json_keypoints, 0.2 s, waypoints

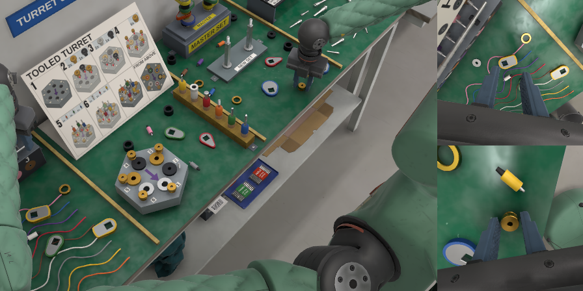R 587 -284 19, 0 0 -100, -92 -40 0, 29. L 785 512 232, 0 0 -100, -82 -57 0, 29. Base. Camera -23 643 1198, 42 -40 -82, -67 -74 2
{"right": {"points": [587.3, -284.4, 138.6, 609.3, -274.3, 18.6, 564.6, -293.8, 18.6]}, "left": {"points": [784.5, 512.7, 351.7, 764.6, 498.3, 231.7, 804.9, 526.5, 231.7]}, "base": [0.0, 0.0, 0.000]}

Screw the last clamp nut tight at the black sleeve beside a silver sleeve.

{"right": {"points": [587.1, -284.8, 138.7, 596.2, -280.2, 18.7, 577.8, -288.1, 18.7]}, "left": {"points": [784.4, 512.7, 351.7, 764.5, 498.3, 231.7, 804.7, 526.5, 231.7]}, "base": [0.1, 0.0, 0.000]}
